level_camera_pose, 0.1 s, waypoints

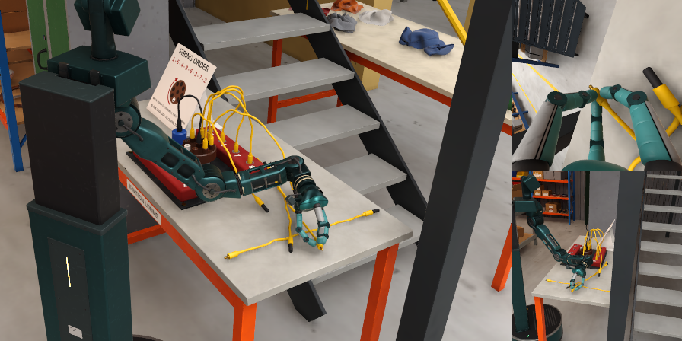R 241 1046 1442, 23 73 -65, -24 69 69, 9, tips 0 -8 148, 13 7 151, -14 8 151. Base. Camera 1952, 3 50 87, 100 -6 0
R560762611523573435476569569009t500500500i500500500m500500500 B500500500

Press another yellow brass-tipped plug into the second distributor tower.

R561756588511573433489568573000t500506497i480489487m520489488 B501500501
